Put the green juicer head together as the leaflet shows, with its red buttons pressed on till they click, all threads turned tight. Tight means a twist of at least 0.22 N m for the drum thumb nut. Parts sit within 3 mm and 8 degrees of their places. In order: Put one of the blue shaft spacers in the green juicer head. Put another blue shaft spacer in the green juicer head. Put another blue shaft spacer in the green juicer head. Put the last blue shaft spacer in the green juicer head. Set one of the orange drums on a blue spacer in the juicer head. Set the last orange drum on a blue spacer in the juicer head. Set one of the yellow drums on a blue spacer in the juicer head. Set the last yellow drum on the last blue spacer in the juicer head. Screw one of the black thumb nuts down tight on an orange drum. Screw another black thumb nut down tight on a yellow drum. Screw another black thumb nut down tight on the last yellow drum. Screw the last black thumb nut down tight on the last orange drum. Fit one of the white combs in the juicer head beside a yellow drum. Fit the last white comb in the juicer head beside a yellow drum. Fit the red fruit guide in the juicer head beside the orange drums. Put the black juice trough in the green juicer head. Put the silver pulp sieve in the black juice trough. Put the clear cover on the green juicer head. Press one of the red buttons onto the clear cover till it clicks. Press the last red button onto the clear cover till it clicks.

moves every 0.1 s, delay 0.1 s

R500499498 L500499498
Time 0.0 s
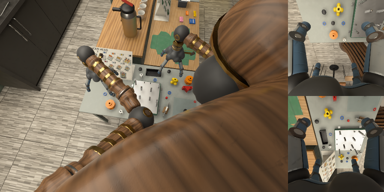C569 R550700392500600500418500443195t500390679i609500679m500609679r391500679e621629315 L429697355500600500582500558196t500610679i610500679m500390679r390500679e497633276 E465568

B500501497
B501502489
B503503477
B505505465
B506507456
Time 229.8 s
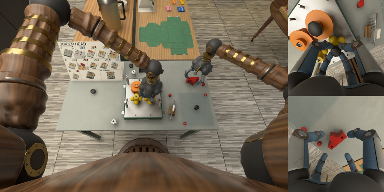C564 R597700390500600500490500599104t500438679i561500679m500562679r438500679e646603302 L509689344499600500599501517031t500524679i525500679m499474679r475501679e425560357 E500564

hold
hold
L498498499
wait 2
L498498499500499500500t500492496i488500494m499512494r513501494
L498498499500496500500t500498499i497500499m500503499r503500499
L499499499501488500500t500501500i501500500m500499500r499500500e500502500
L499499499501480500500t500501500i501499500m500498500r499500500
L499499499500469500500t500502500i502499500m500498500r498500500
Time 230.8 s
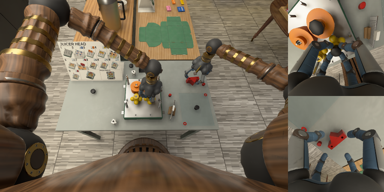C564 R597700391500600500490500599104t500438679i561500679m500562679r438500679e646603302 L509689344499600500596501529034t500526679i526500679m500473679r473500680e424561357 E500564

L499499499500458500500t500502500i503499500m500497500e492512499
L498500499500453500500t500505500i505500500m500495500r495500500
L499499499500452500500m500497500r496500499
L499499499500452500500e492517497
L499500498501452500500r499500499
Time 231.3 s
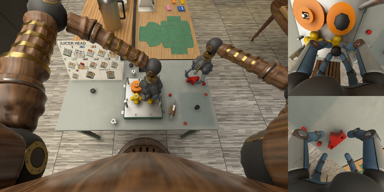C564 R597699390500600500490500599104t500438679i561500679m500562679r438500679e647602302 L509688344499600499543501590043t500531679i531499679m500469679r469500679e419567356 E500564

L500500499501451500500e493516497
L499501498500451500500
L499499499500452500500
L499499499500452500500e491519495
L499499499500452500500
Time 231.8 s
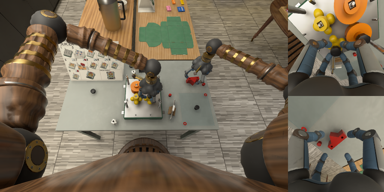C564 R597700391500600500490500599104t500438679i561500679m500562679r438500679e646603302 L509689344500600499453501588043t500532679i531500679m500469679r468500679e413578353 E500564

L499500499500452500500
L499500499501451500500e494520494
L499500499501451500500
L500499498500452500500
L499500498500452500500e494523491
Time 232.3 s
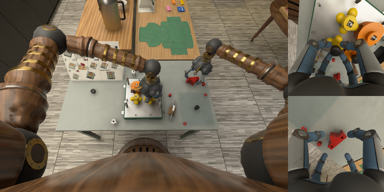C564 R597700391500600500490500599104t500438679i561500679m500562679r438500679e646603302 L510689344501600500401501513043t500532679i531500679m500469679r468500679e409591349 E500564

L499500499500452500500
L499500499500452500500
L499499499500451500500e496525489
L499499499501450500500
L499500499501449500500e499527487
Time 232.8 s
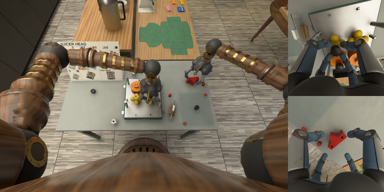C564 R597700391500600500490500599104t500438679i561500679m500562679r438500679e646603302 L510689345501600500431500428043t500532679i531500679m500469679r468500679e406605343 E500564

L499500499500449500500
L499500499500450500500e501528485
L500500499501450500500
L500499499501449500500e503529482
L499499498500448500500
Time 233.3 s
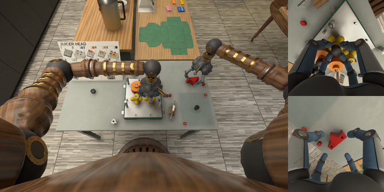C564 R597700391500600500490500599104t500438679i561500679m500562679r438500679e646603302 L510689344500600500522500402043t500532679i531500679m500469679r468500679e406621333 E500564

L499500498500450500500e506529480
L499500499501456500500
L499499500501467501500
L499500499500483500500
hold
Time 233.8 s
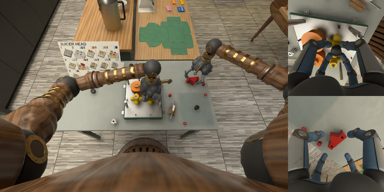C564 R597700391500600500490500599104t500438679i561500679m500562679r438500679e646603302 L510689345500600500585500447043t500532679i531500679m500469679r468500679e409634324 E500564

L499499499501500500500
hold
hold
L499500499500502500500t500495500i495500500m500505500r504500500
L499500499500504500500t500494500i494500500m500506500r505500500e500494505
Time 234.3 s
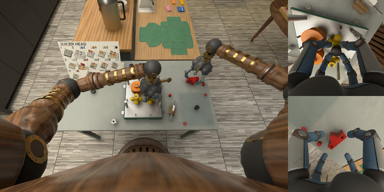C564 R597700391500600500490500599104t500438679i561500679m500562679r438500679e646603302 L510689345500600500585501448043t500532679i531500679m500469679r468500679e409634324 E500564

L499499499500506500500t500494500
L499499499500508500500t500494499i494500499m500506499r505500500
L499499499500513500500t500499499i494500499m500501499r501500500
L499499499500521500500t500494497i493501497m500508497r507500497
L499500499500532500500t500490495i487501493m500514493r513500493e496479516
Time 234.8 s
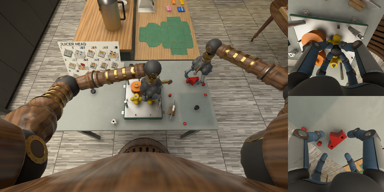C564 R597700391500600500490500599104t500438679i561500679m500562679r438500679e646603302 L510689345499600501574501433034t500527680i525499680m500473680r472500680e408630328 E500564

L498500499500541500500t500487494i484501491m501518491r517500491
L499499499500548500500t500486493i483500490m500518490r517500491e496470521
L499498499500552500500
L499498499499552500500e499468520
L499498499499551500500i483500491
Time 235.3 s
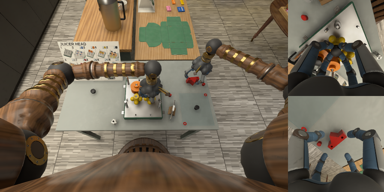C564 R597700391500600500490500599104t500438679i561500679m500562679r438500679e646603302 L510690344500600501497501400031t500525679i524500678m500475679r474500678e406614338 E500564

L499498499500551500500e502469517
L499498499500551499500
L499498499500551499500e503471514
L499498500500550500500
L499498500500550500500
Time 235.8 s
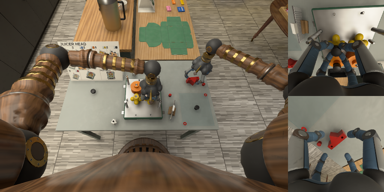C564 R597700391500600500490500599104t500438679i561500679m500562679r438500679e646603302 L510690344501600501415501447031t500525679i524500678m500475678r474500678e408598346 E500564

L499498500500549500500e507474511
L499498499500549500500
L499498499500549500500
L499498500500548500500e509477508
L499498499500548500500
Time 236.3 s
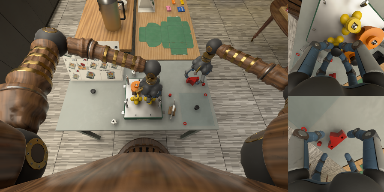C564 R597700391500600500490500599104t500438679i561500679m500562679r438500679e646603302 L510690344500600500407500538031t500525679i524500678m500475678r474500678e411585351 E500564

L499498499500548500500e510478507
L499498499500548500500
L499498499500549500500e511479506
L499498499500549500500
L499498499500548500500
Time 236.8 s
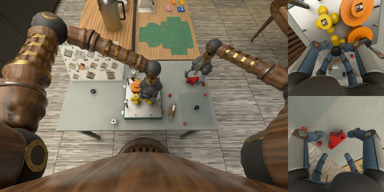C564 R597700390500600500490500599104t500438679i561500679m500562679r438500679e646603302 L509690344500600500475500597031t500525679i524499678m499475678r474500678e417573355 E500564

L499498499500548500500e511482504
L500499499500549500500
L500498499499550500500i484503492m504518491r517498492
L500498498499542500500i485506492m506518491r518496491e509488502
L499499499500528500500i483510491m509518491r516491492
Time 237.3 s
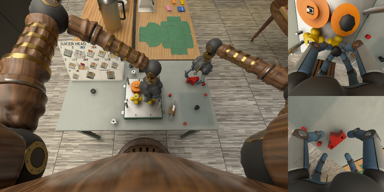C564 R597700390500600500490500599104t500438679i561500679m500562679r438500679e647603302 L509689344499600499562501579030t500525679i524492678m495475678r474507678e422564356 E500564

L499498499500520499500i483513492r515490493
L499498499500517499500i484511492m509517492r515489493
L499499499500498500500
Li485512492m511517491r515489492
hold
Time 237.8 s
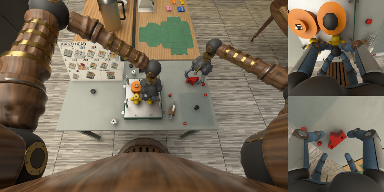C564 R597700390500600500490500599104t500438679i561500679m500562679r438500679e646603302 L509690344499600499576501566030t500525679i524497678m496476678r475503678e422564356 E500564

hold
hold
L499500499500505500500i483511491m510517491r514491493
L499499499500508500500t499483491i477511487m510523487r520491489
L499499499500509500500i475511486m510525486r522491488
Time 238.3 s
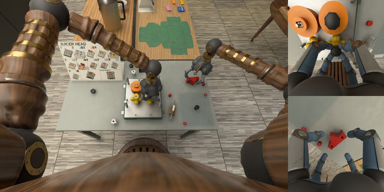C564 R597700391500600500490500599104t500438679i561500679m500562679r438500679e646603302 L509690344499600499579501561029t500524678i524498678m497476678r475501677e423564357 E500564

L499499499500508500500t499482490i475511485r522491487
L499499499500505500500m511525485
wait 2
L498500499t500491496i487504494m504513494r512496495
Lt500500501i499500500m500501500r501500500
L499499499t500501500i501500500m500499500r499500500
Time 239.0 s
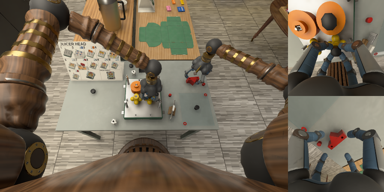C564 R597700391500600500490500599104t500438679i561500679m500562679r438500679e646603302 L509690344499600500582501557030t500525679i524497678m496475679r474502678e423563357 E500564

L499498499t500501500i502501500m501498500r499499500e502498500
Re498501503 L499495499t500502499i502501499m501498499r498499499e501494500
L499490499t500502499i502501499m501498499r498499499
L499485498t500504500i505501500m502495500r495499500
L499481499t500504499i505502500m503496500r494498500
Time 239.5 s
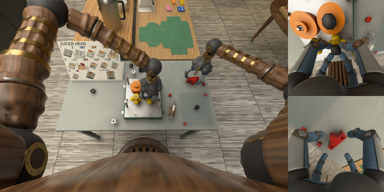C564 R597700390500600500490500599104t500438679i561500679m500562679r438500679e646603302 L509685344499600500583501556038t500529679i528498678m497471678r470502678e423559357 E500564

L499488498t500503500i504502501r496498501
L499496499500501500500r500499501
hold
hold
hold
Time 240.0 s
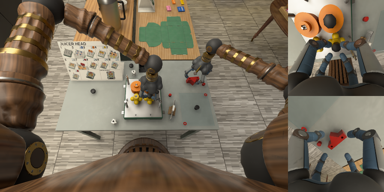C564 R597700390500600500490500599104t500438679i561500679m500562679r438500679e646603302 L509682344499600500583501555044t500532679i532499679m499469678r468500679e422558356 E500564

hold
L495491499500497500500t500502500i502501500m501498500r498500500
L489485500500493500500
L476488504501484499500e477489495
L463496507500474499500i501500500
L451503510500466500500
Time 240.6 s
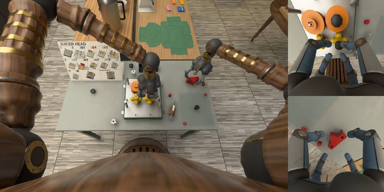C564 R597701391500600500490500599104t500438679i561500679m500562679r438500679e646603302 L499679347500600500567500574048t500534679i534500679m500467678r466500679e411554354 E500564

L444509511500461500500
L442512511500459500500e448508480
L442514510500459500500
L443514511500459500500
L443515511500460501500
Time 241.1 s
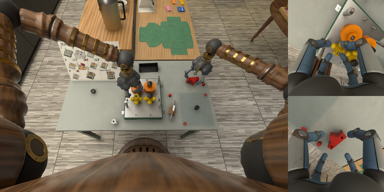C564 R597700390500600500490500599104t500438679i561500679m500562679r438500679e647603302 L469685353500600499495501600048t500534679i534500679m500467678r466500679e381559341 E500564

L443516511501460501500e458512471
L443516511501460501500e460512469
L443516511500460500500e464514468
L443516512500459500500e466513467
L443516511501459501500
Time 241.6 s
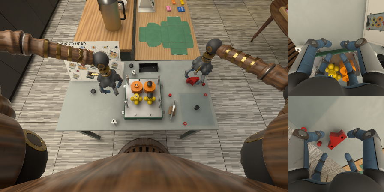C564 R597700391500600500490500599104t500438679i561500679m500562679r438500679e647603302 L441693359500600499432501573048t500534679i534500679m500467678r466500679e359566323 E500564

L444516511501460501500
L445515511500461501500
L447515510500463501500e482515473
L455514509501469501500e488512480
L466512506501475500500e492511485
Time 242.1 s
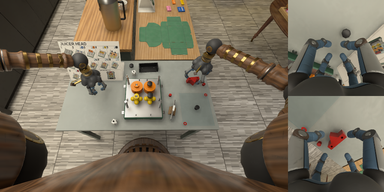C564 R597700391500600500490500599104t500438679i561500679m500562679r438500679e647603302 L410702366500600499400500506048t500534679i534500679m500467678r466500679e346574306 E500564

L478509504500483500500e496510491
L487508502500491501500
L494505501501496501500
hold
hold
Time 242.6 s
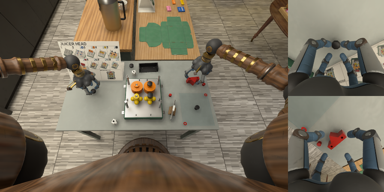C564 R597700391500600500490500599104t500438679i561500679m500562679r438500679e647603302 L401707368500600500401500483048t500534679i534500679m500467678r466500679e345578302 E500564

hold
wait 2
L501499499
L502499499
hold
hold
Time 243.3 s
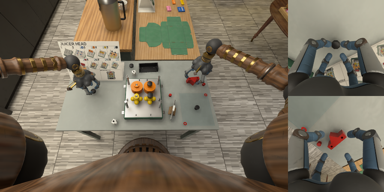C564 R597700391500600500490500599104t500438679i561500679m500562679r438500679e647603302 L402707368500600500401500483048t500534679i534500679m500467678r466500679e345578303 E500564

hold
L500506499
L500513499
L501519499
L501521499
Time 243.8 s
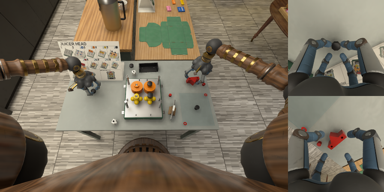C564 R597700391500600500490500599104t500438679i561500679m500562679r438500679e647603302 L402712368500600500401500483048t500534679i534500679m500467678r466500679e346582303 E500564

L500516499
L500509498
L500503498
hold
hold
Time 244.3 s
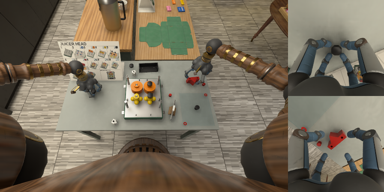C564 R597700391500600500490500599104t500438679i561500679m500562679r438500679e647603302 L402717368500600500401500483048t500534679i534500679m500467678r466500679e347585303 E500564

hold
L500499500500500499500t500495500i495500500m500504500r505500500
hold
Li495500500r505500500
Lt500495500i494500500m500504500r506500500
Li494500500m500504500r506500500
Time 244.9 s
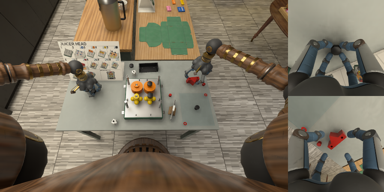C564 R597700391500600500490500599104t500438679i561500679m500562679r438500679e647603302 L402717368501600500401501483038t500528679i528500679m500471678r472500679e347585303 E500564

Lt500495500i494500499m500504500r506500499
Lt500501500i499500499m500501500r501500499
Lt500496498i492500496m500506497r508500496
L500500499t500491495i485500493m500513494r515500493
Lt500487493i481500490m500517491r519500490
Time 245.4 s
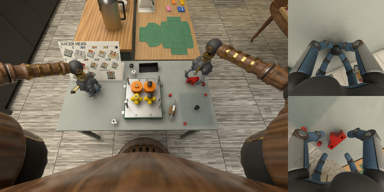C564 R597700391500600500490500599104t500438679i561500679m500562679r438500679e647603302 L402717368501600500401501483033t500526678i525500679m500474678r474500679e347586303 E500564

hold
Lt500489495
Lt500490495
hold
hold
